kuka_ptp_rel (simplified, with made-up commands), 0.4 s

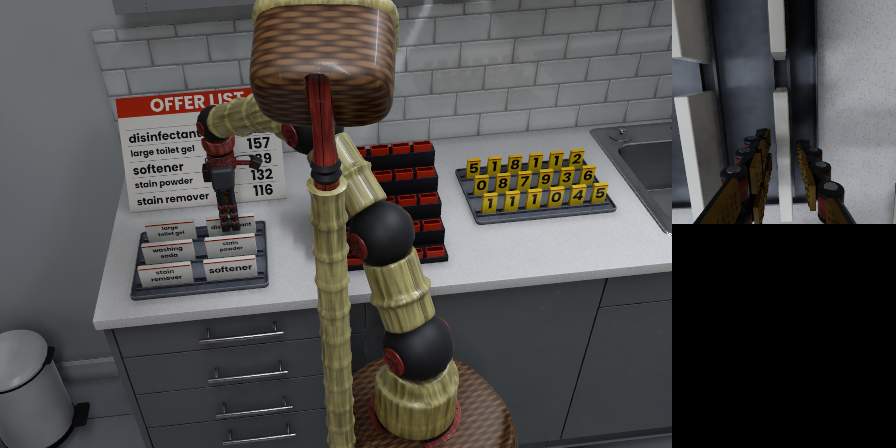R joints -12 27 16 77 1 60 -58, 687 139 58, 0 1 -100, 93 -36 0, 26. Torso joints 148. Base. Camera -664 486 1142, 70 -33 -63, -45 -89 -3

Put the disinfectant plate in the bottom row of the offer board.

PTP_REL {A1 -0.06, A2 0.29, A3 0.03, A4 -0.18, A5 -0.05, A6 -0.01, A7 0.08}
GRIP(0.0)
